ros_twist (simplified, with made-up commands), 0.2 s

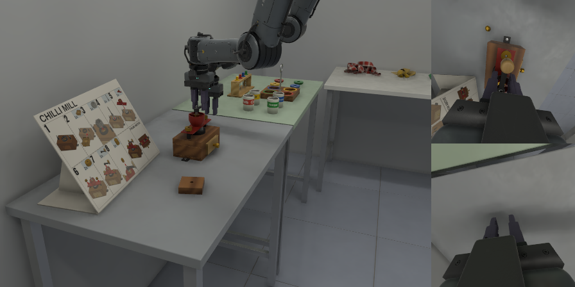R 495 -274 54, 0 -1 -100, -100 -4 0, 26. L 418 -16 162, 0 0 -100, -100 -3 0, 25. Base. Camera -202 1199 581, 38 -84 -38, -91 -42 0

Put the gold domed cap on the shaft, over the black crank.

right_twist: {linear: {x: -0.003, y: 0.048, z: 0.000}, angular: {x: 0.00, y: 0.00, z: 0.00}}
right_gripper: {position: 0.032}
left_twist: {linear: {x: 0.000, y: 0.002, z: 0.043}, angular: {x: 0.00, y: 0.00, z: 0.00}}
left_gripper: {position: 0.025}
cmd_vel: {linear: {x: 0.000, y: 0.000}, angular: {z: 0.00}}
